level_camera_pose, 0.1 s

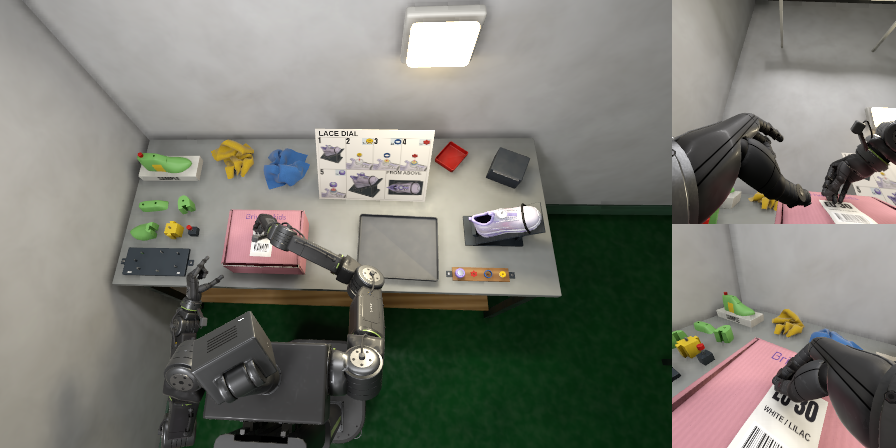R -369 1240 484, -61 79 -7, -13 0 99, 0, tips 12 39 103, 17 43 106, 4 41 105, -10 41 101, -23 43 92. L -479 1171 325, 65 22 73, 36 75 -55, 48, tips 13 2 105, 13 -81 106, 6 -37 62, -8 -34 55, -18 -33 50. Base. Camera 1389, -6 93 37, 100 7 0
R408810371439579493487500599000t500500500i500500500m500500500r500500500l500500500 L380793331565522573536575445048t500500500i500500500m500500500r500500500l500500500 B500500500

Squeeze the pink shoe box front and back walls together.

R407811366439579492487500599000t503514494i499489496m500496498r500502501l499501500 L380793331565522573536575445060t500509499i500492499r500500499
